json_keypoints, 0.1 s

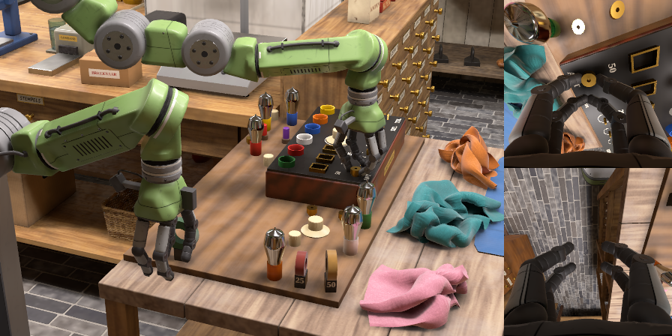R 503 -180 152, 0 0 -100, 0 100 0, 40, tips 18 -28 146, 18 28 146, -18 28 146, -18 -28 146. L 666 379 103, 2 7 -100, -95 31 0, 16, tips 18 17 146, 18 -15 146, -18 -5 145, -18 5 145. Base. Camera 1036 -1121 821, -34 84 -43, 93 38 0
{"right": {"points": [503.3, -179.4, 271.9, 503.1, -209.4, 151.9, 503.1, -149.7, 151.9], "thumb": [18.4, -27.8, 146.2], "index": [18.4, 27.9, 146.5], "middle": [-18.4, 28.2, 146.3], "ring": [-18.4, -28.2, 146.4]}, "left": {"points": [664.0, 370.6, 222.7, 649.3, 384.3, 103.0, 683.2, 373.1, 102.9], "thumb": [18.2, 16.5, 145.7], "index": [18.4, -15.1, 145.5], "middle": [-18.4, -5.3, 144.9], "ring": [-18.4, 5.3, 144.9]}, "base": [0.0, 0.0, 0.000]}

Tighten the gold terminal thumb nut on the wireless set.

{"right": {"points": [503.1, -179.5, 271.9, 503.0, -209.6, 152.0, 503.1, -149.5, 151.9], "thumb": [18.4, -28.1, 146.3], "index": [18.4, 28.2, 146.5], "middle": [-18.4, 28.5, 146.5], "ring": [-18.4, -28.5, 146.5]}, "left": {"points": [666.5, 367.6, 223.4, 666.1, 381.4, 103.8, 680.3, 366.3, 103.8], "thumb": [18.1, 4.2, 140.9], "index": [18.4, 4.4, 137.0], "middle": [-18.4, 12.6, 135.7], "ring": [-18.4, -12.6, 135.7]}}
